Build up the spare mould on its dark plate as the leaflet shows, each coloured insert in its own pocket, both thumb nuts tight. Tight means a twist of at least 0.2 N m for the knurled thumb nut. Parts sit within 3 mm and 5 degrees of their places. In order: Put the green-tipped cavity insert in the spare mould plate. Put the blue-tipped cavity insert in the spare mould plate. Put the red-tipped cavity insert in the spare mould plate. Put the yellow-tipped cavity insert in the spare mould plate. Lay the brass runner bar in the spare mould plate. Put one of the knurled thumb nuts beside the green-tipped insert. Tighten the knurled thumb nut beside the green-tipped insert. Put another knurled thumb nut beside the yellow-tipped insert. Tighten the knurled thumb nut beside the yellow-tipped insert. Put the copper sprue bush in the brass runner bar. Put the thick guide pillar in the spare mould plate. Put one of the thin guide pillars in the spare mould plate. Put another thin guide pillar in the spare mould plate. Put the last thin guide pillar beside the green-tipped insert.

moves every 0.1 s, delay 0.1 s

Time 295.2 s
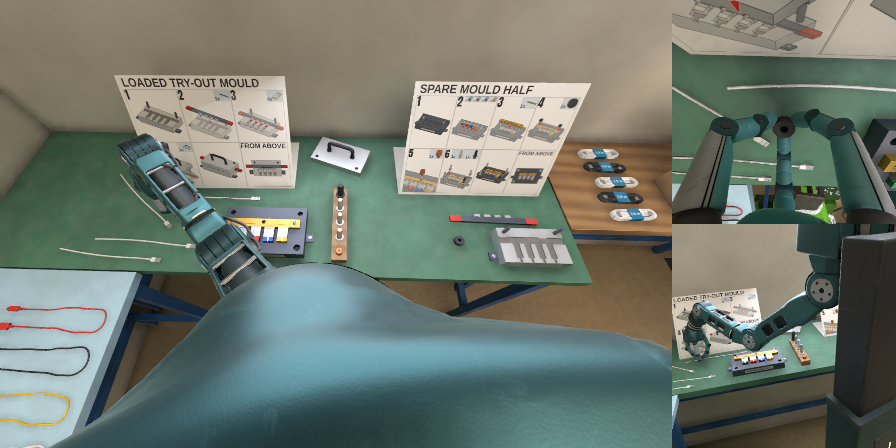C563 R391656348500600500587500451020t500482651i516509651m484509651e451614293

R500496500
R500496500
hold
hold
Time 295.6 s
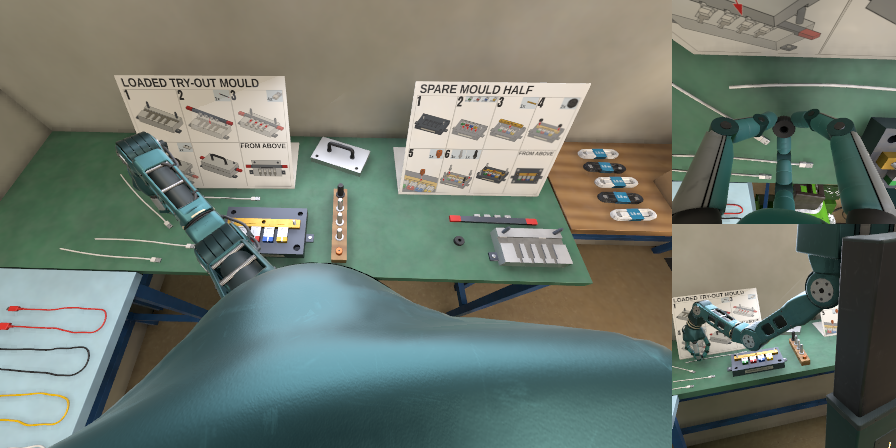C563 R390654348500600500587500451020t500482651i516509651m484509651e451613293

hold
R500498500
R500494500e500493500
R500487500e500487500
R500481500e500481500
R501476499e500478501
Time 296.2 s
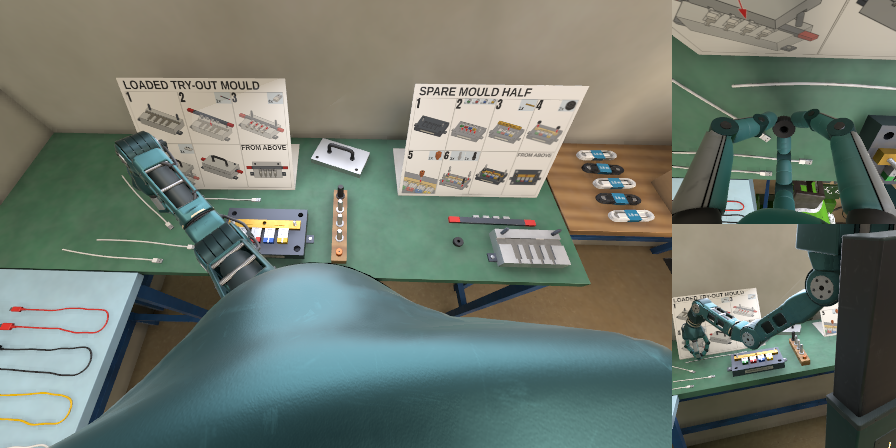C563 R390654348500600500587500451020t500482651i516509651m484509651e451612293

R500470500e499475501
R500473500e499476501
R500477500e500477501
R501479499e500478500
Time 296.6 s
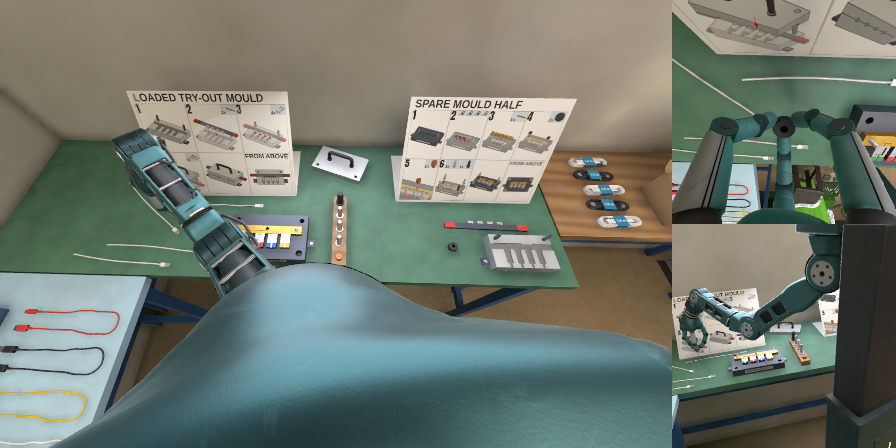C563 R390653348500600500587500451020t500482651i516509651m484509651e450613294

R501478500e500477500
R500476500e500476501
R500477500e500476501
R500476500e500476500
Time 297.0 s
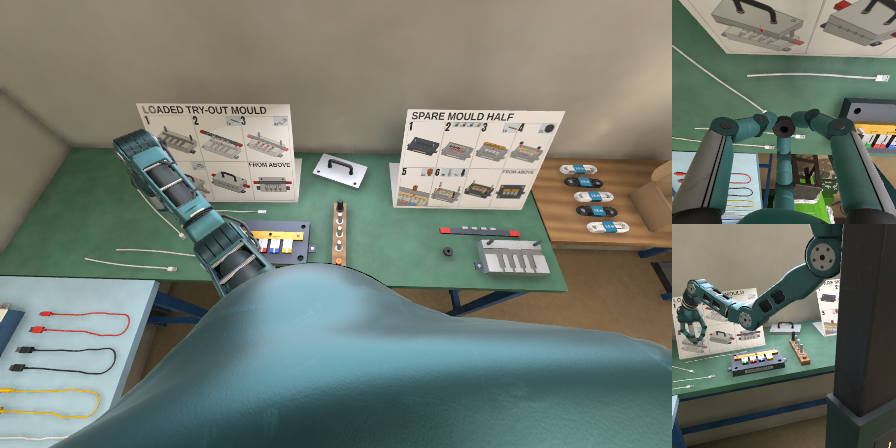C563 R390653348500600500587500451020t500482651i516509651m484509651e450613294

R500477500e500476500
R500476500e500476500
R500476500e500476500
R500477500e500477500
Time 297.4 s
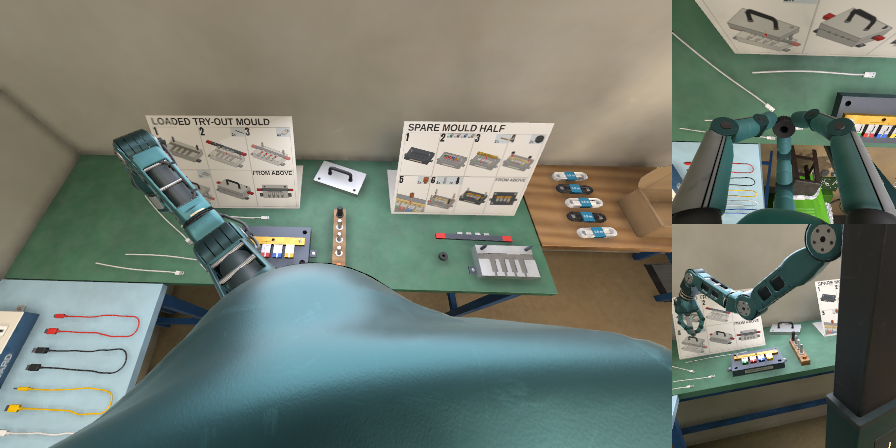C563 R390653348500600500587500451020t500482651i516509651m484509651e450612293

R500482500e500478500
R500488500e501484499
Rt500517491i479489488m521489488
hold
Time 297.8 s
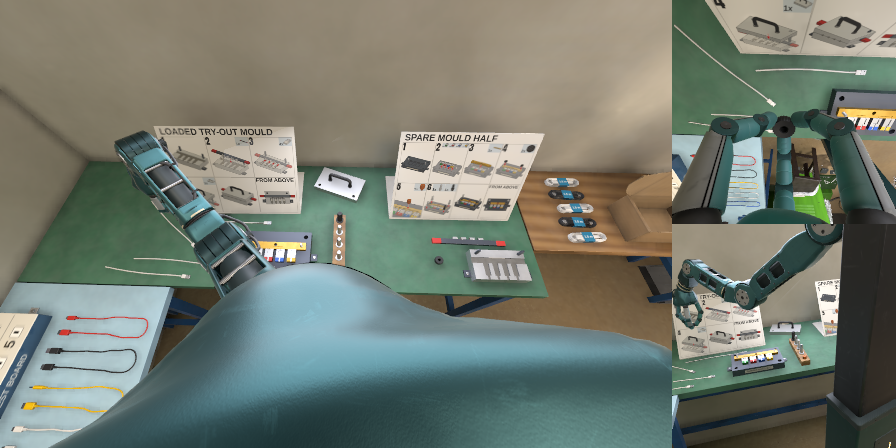C563 R390655348500600500587500451020t500482651i516509651m484509651e451613293

hold
hold
R501499500i479489487m521489487
R506498498500498500500i479489487m521489487
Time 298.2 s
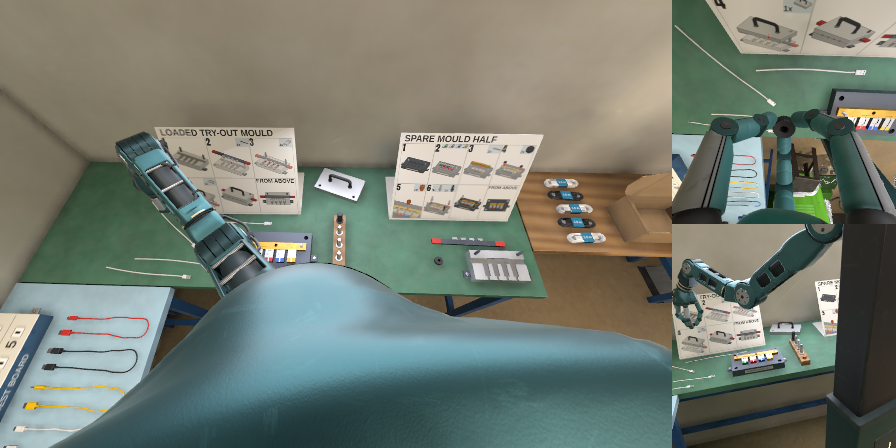C563 R391655347500600500587500451020t500482651i516509651m484509651e451614293

R513497495501496501500i479489487m521489487
R522496491502493502500i479489488m521489488
R530496488504490503500i479489488m521489488
R534495487506487504500t500519489i476488485m524488485
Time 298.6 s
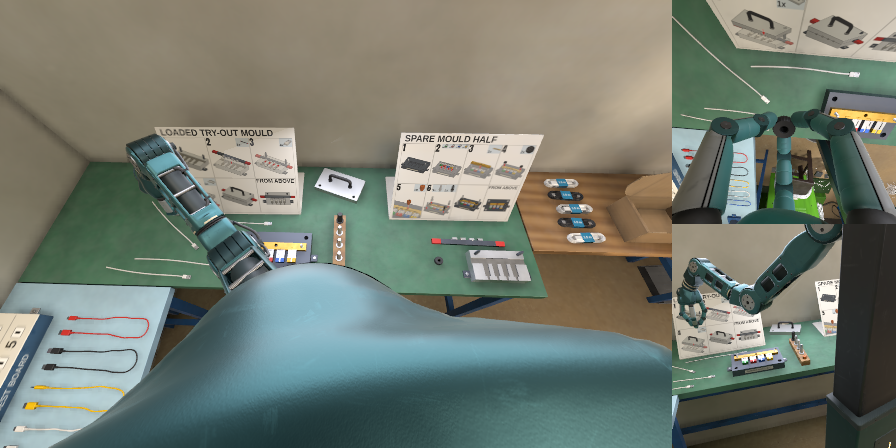C563 R400653344496600505592505462020t500482651i516509651m484509651e457621290

R534496486507485505500t500522488i473486482m527486482
R532498487507484504500t500524486i470484479m530484479
R531501488507484503500i470484479m530484479
R530504489507483502500i470485479m530484479
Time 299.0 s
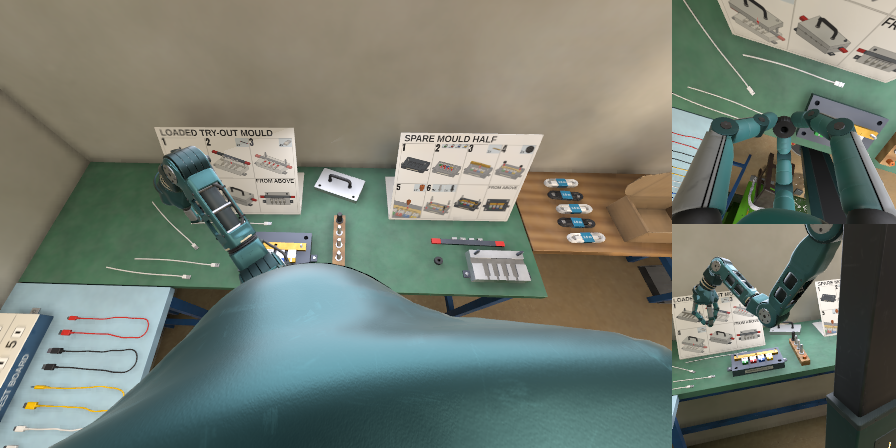C563 R411652339489599513597513481019t500482651i516509651m484509651e469632284

R529507489506483501500i470485479m530485479
R528510489503483498500i470485479m530485479
R526514490501483496500t500521488i473486482m527486482
R523519491499483494500t500522487i472486481m528485481
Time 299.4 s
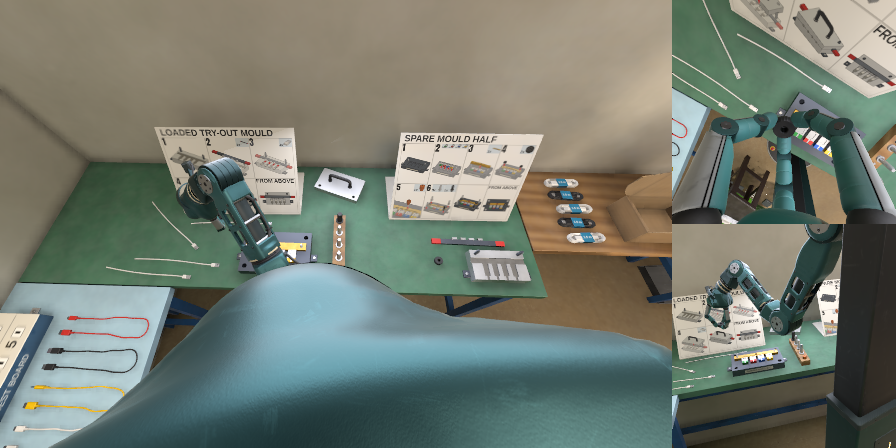C563 R423656335487598516599512506019t500482651i516509651m484509651e477637279

R519523493497483493500t500521488i473486482m527486482
R515526495495483492500t500516492i479490488m522490488
R511528496494484492500t500518491i477489487m523489487
R508532497493485492500i477489486m523489486
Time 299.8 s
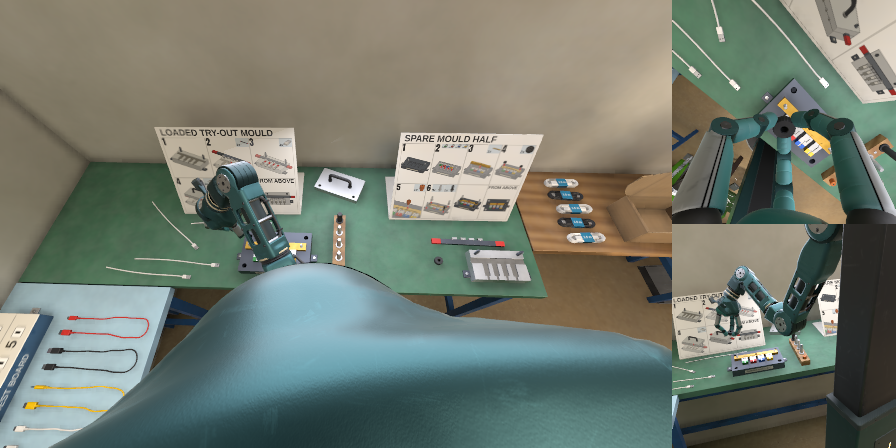C563 R430667332494599508596503529020t500482651i516509651m484509651e479637280

R506534498494486494500t500517491i478490487m522490487
R503532499495488496500t500518490i477489486m523489486
R502528500497491497500t500520488i474487483m526487483
R501522500499494498500t500523487i471486481m529486481
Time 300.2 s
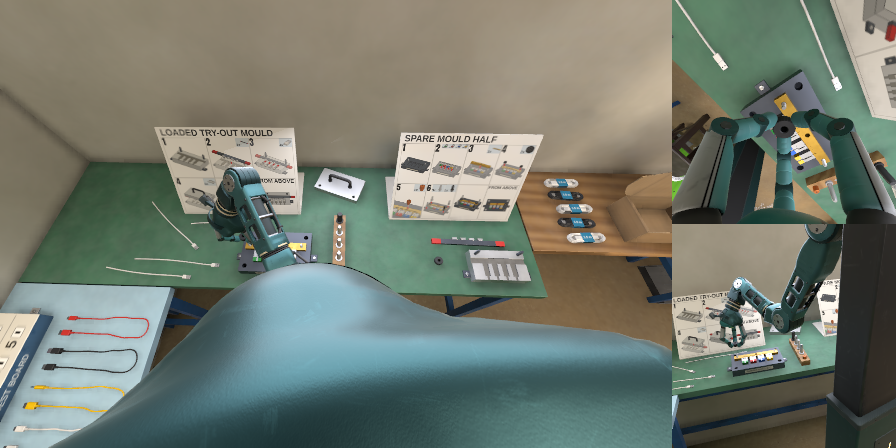C563 R432681331501600500589499546020t500482651i516509651m484509651e478635282

R500516500t500524486i470485479m530485479
R500510500t500521488i472487482m528486482
R500506500t500516492i478490488m522490488
R500503500i478490488m522490488
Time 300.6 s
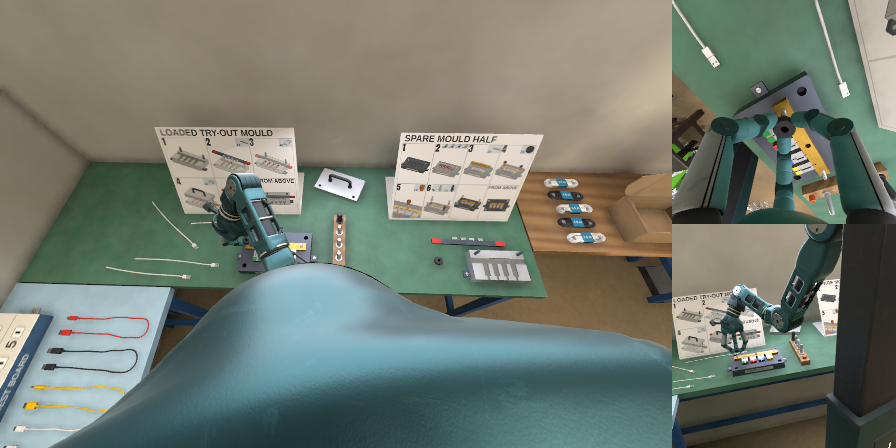C563 R431685332501600500588499547020t500482651i516509651m484509651e478635282

Ri478490487m522490487
R500501500i478490487m522490487
Ri478490487m522490487
Ri478490487m522490487
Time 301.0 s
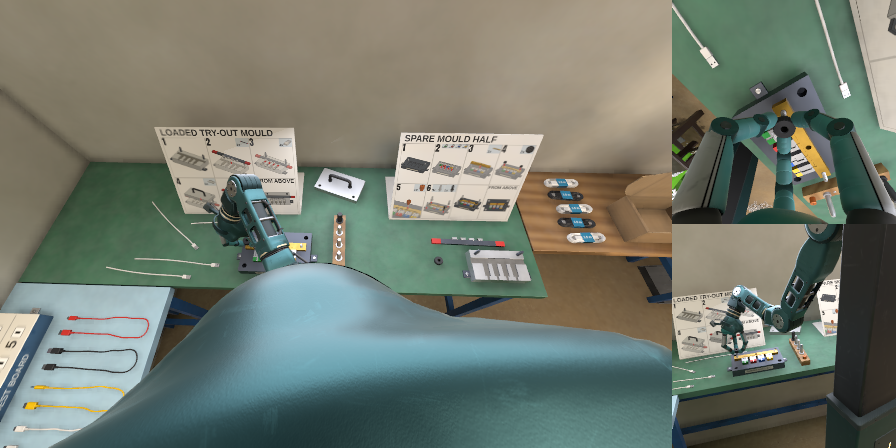C563 R431686332501600500588499547020t500482651i516509651m484509651e478635282

Ri478490487m522490487
Ri478490487m522490487
R500502500500500501500i478490487m522490487
R499504500i478490487m522490487
Ri478490487m522490487
R499502500i478490487m522490487
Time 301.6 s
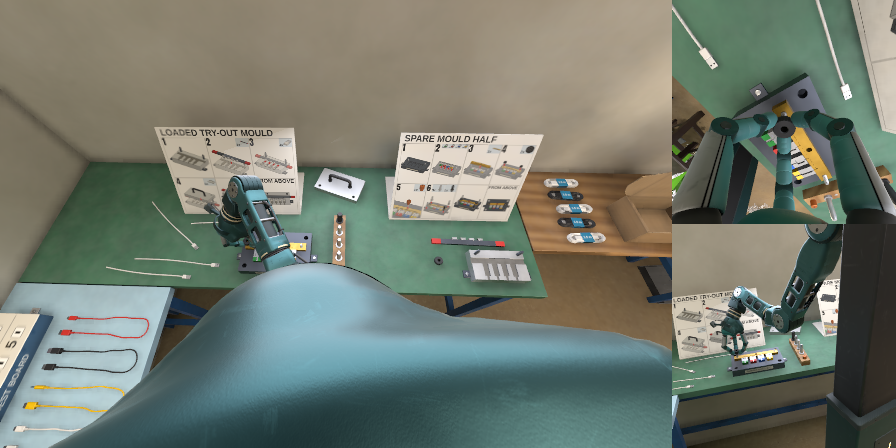C563 R431687332500600500588500547020t500482651i516509651m484509651e478635282

R500502500i478491487m522490487
R500503500i478491487m522491487
R500504500i478491487m522491487
R500505500i478491487m523491487
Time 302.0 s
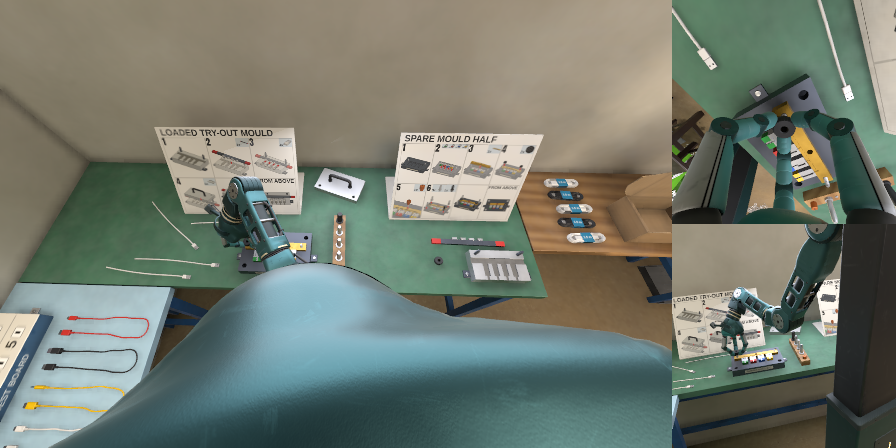C563 R431688332500600500588500547020t500482651i516509651m484509651e478635282

R500506500i478491487m522491487
R501506500i478491487m522491487
R500505500i478491487m522491487
R500505500i478491487m522491487
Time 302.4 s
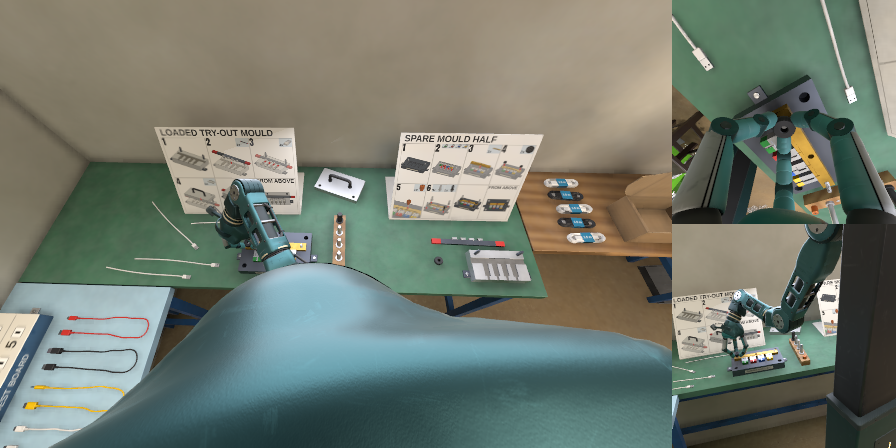C563 R431690332500600500588500547020t500482651i516509651m484509651e478636282

Ri478491487m522491487
Rt500518490i476490486m524490486
Rt500521489i474488484m527488484
Rt500523487i471487481m529487481
R500502500500503500500t500524486i470486479m531486479
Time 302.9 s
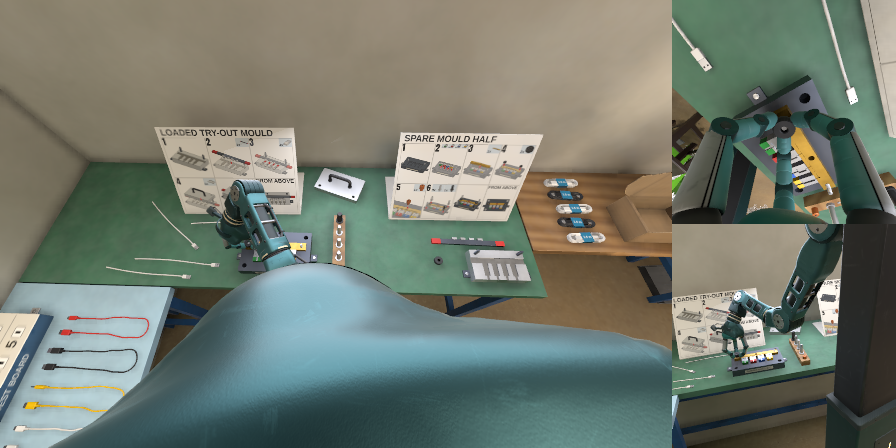C563 R431691332500600500588500547019t500482651i516509651m484509651e478636282

R500502500500523500500i470486479m531486479
R500502500500544500500i470486479m531486479
R501502499500556500500i470486479m531486479
R501502499500559500500i470486479m531486479
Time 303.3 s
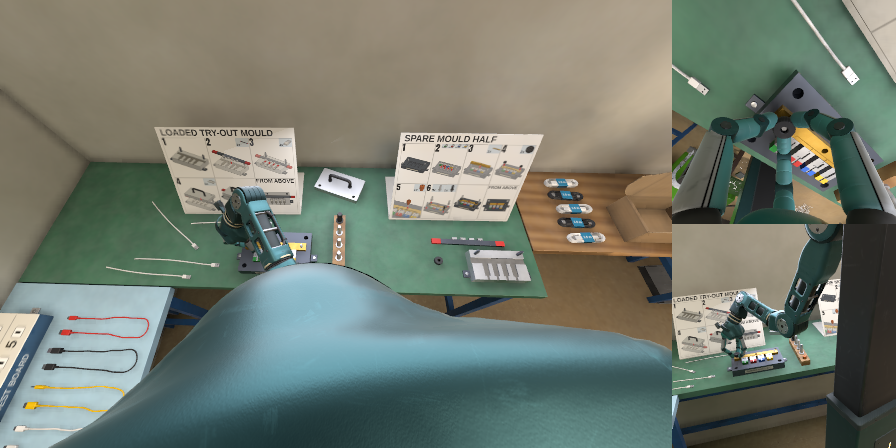C563 R431691332500600500600500499019t500482651i516509651m484509651e481639275

R500502499500559500500i470487480m531486480
R500502499500555500500t500518490i476490486m524489486
R500501499501535501500t500506497i491496496m509496496
R500501499500514501500t500499500i501500500m499500500
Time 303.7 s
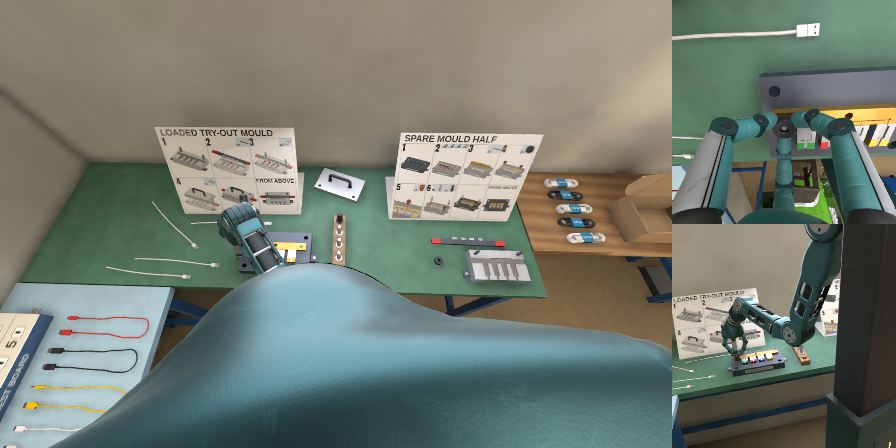C563 R431691332500600500576500435020t500482651i516509651m484509651e482642267

R500501499500501500500t500499500
R500500500500498500500t500499500i501501500m499501500
R500500500500497500500t500498500i501501500m499501500
R500499500500495500500t500494500i505503500m495503500
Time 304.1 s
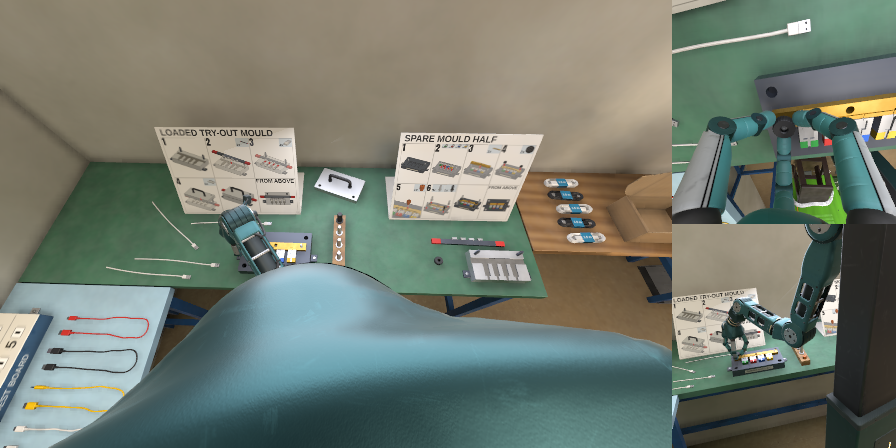C563 R431691332500600500576500435025t500479651i518510652m482510652e483642267

R500499500500485500500t500486500i511506500m489506500
R499499498500475500500t500485501i514508501m486508501
R499500492500480500500t500489501
R499500484
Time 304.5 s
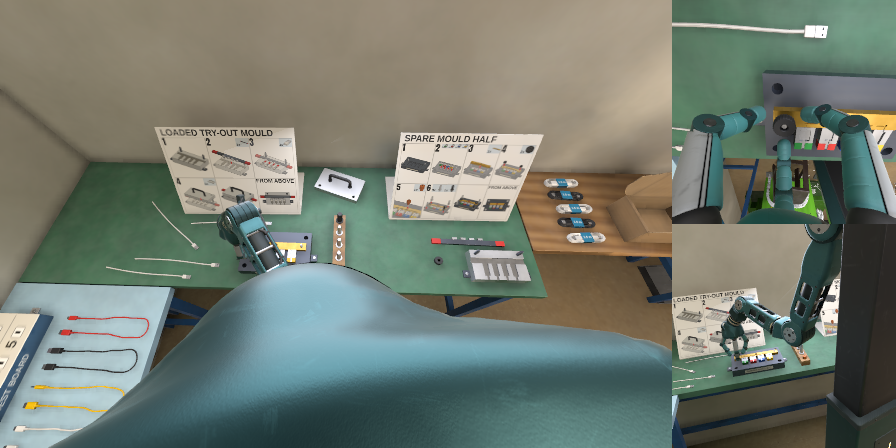C563 R431691330500600500590500456055t500464652i531518652m469518652e483642268

R507500478
R517500480
R523500497
R523500516
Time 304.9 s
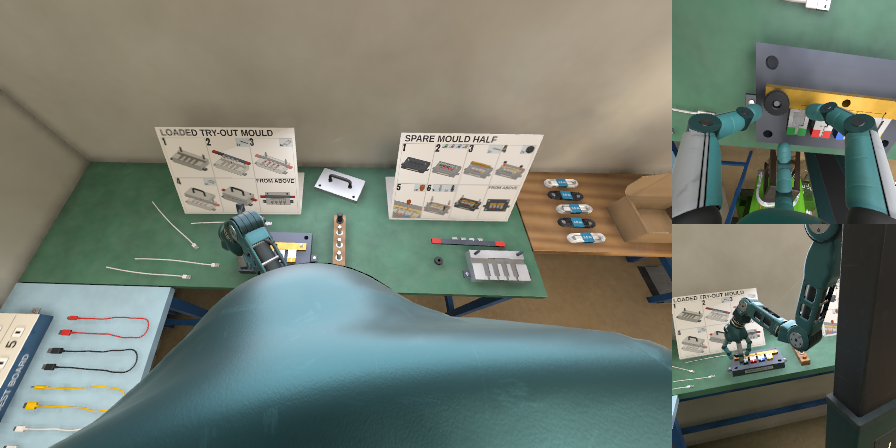C563 R437691325499600499591501458060t500460653i533519653m467519652e487644262

R525500527
R527500533
R505502525t500516498
R473501509499502500500t500515498
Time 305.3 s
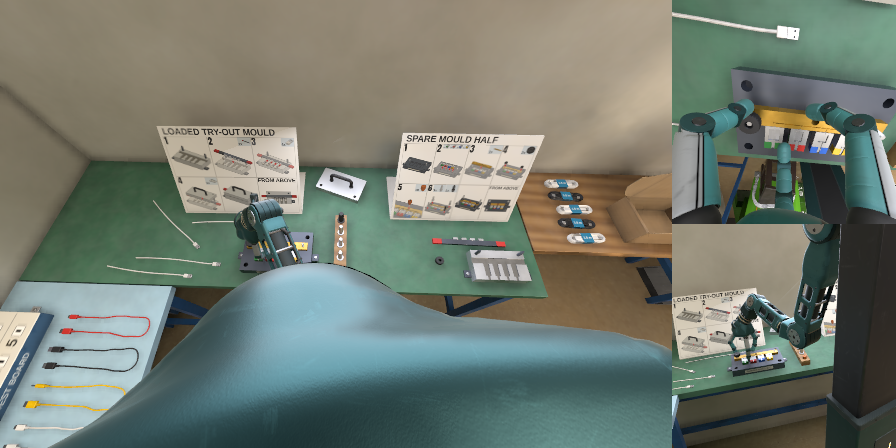C563 R440691333499600499591500457059t500462652i533519653m467519652e487643266

R462498489t500503499
R472499472t500499500
R495500469t500497501
R514500477
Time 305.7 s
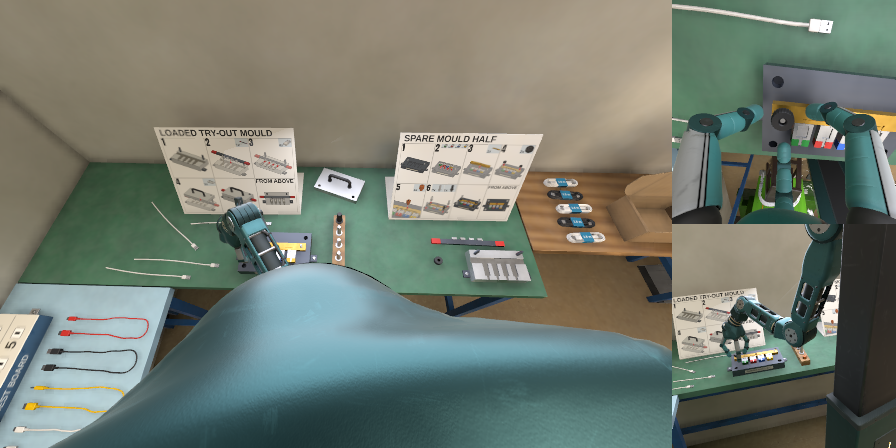C563 R434691325500600500590500457059t500462652i533519653m467519652e486643265

R524500498t500499500
R525500517
R526501527
R527501531t500507499
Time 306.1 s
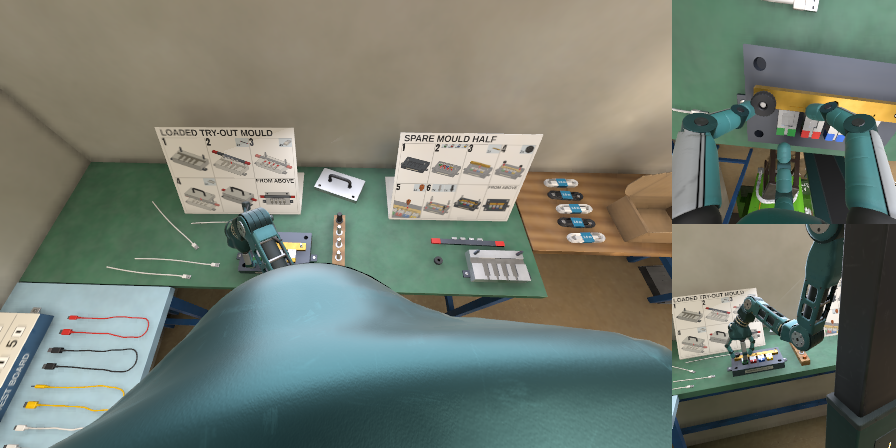C563 R440690329498600500591502458069t500447654i533519653m467519652e488644265

R503502522t500517498
R472500508t500514498
R462498489t500503500
R473499473t500498501
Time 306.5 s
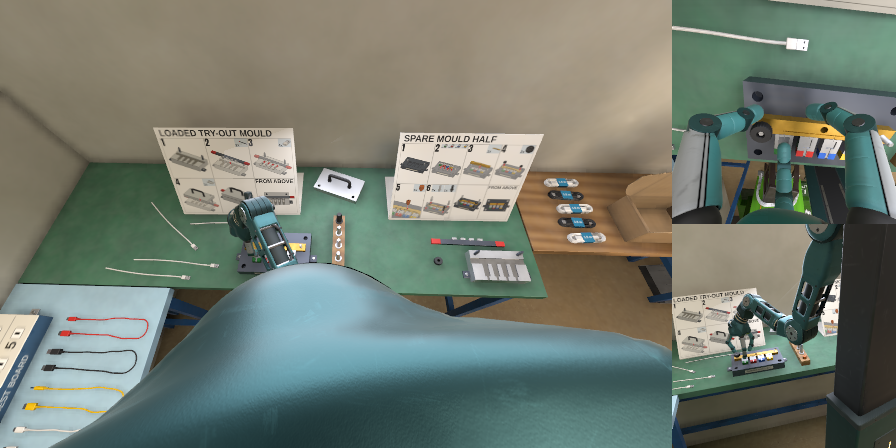C563 R432691330500600499590500457057t500464652i533519653m467519652e482642269

R495500470
R514500477t500498500
R524500497
R524500517
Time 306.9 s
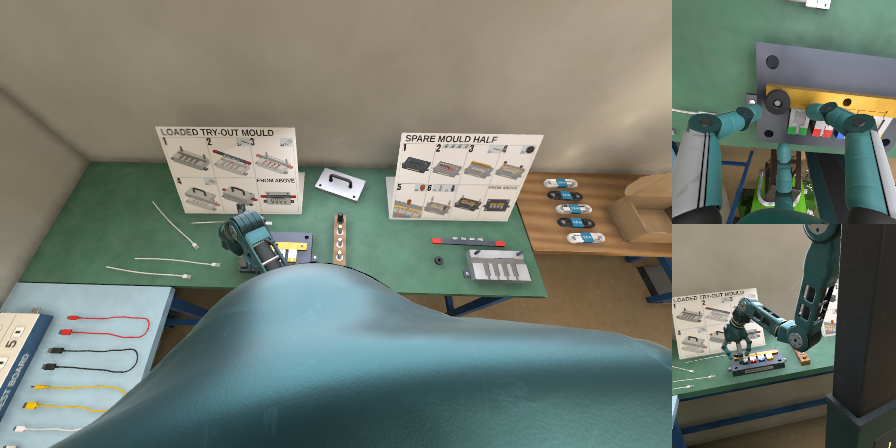C563 R437690324499600500590500457059t500462652i533519653m467519652e488644262

R525501527
R527501532
R504502523t500517498
R473500508t500515498
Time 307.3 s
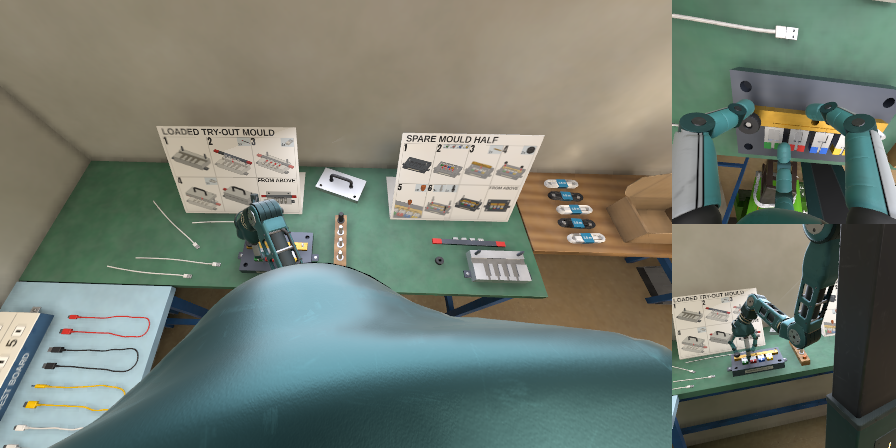C563 R443691333499600499590500457060t500460652i533519653m467519652e488643267

R462498489t500503500
R473499473t500498501
R495500470
R514500477t500498500
